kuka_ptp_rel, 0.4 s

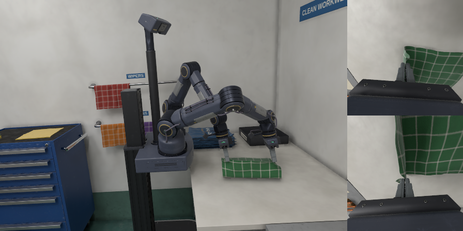R joints 21 58 39 85 -75 63 55, 578 -204 908, 17 -13 -98, 15 98 -10, 1. L joints -65 61 -18 99 2 25 45, 348 -169 908, 16 -13 -98, 15 98 -11, 2. Torso joints 579. Base. Camera 119 -1312 1420, -3 97 -22, 100 2 -7

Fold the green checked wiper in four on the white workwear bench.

R: PTP_REL {A1 -9.33, A2 2.90, A3 -1.04, A4 -3.80, A5 -2.43, A6 6.71, A7 5.83}
R: GRIP(1.7)
L: PTP_REL {A1 7.54, A2 -8.67, A3 2.13, A4 11.24, A5 -1.26, A6 -9.62, A7 -6.20}
L: GRIP(1.1)
